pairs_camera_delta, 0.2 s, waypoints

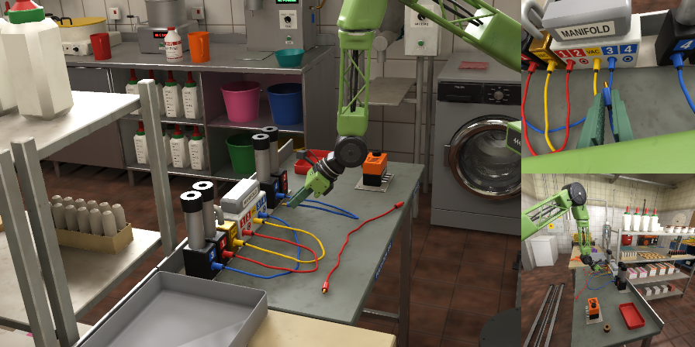R 84 89 1707, -65 65 39, 15 -39 91, 13. Base. Camera 845, -7 -92 -39

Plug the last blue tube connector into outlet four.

position x=-21 y=+4 z=+39 rotation rx=+1.3 ry=+10.1 rz=+4.3 grip=-12 | base forward=+0 left=+0 turn_left=+0.0
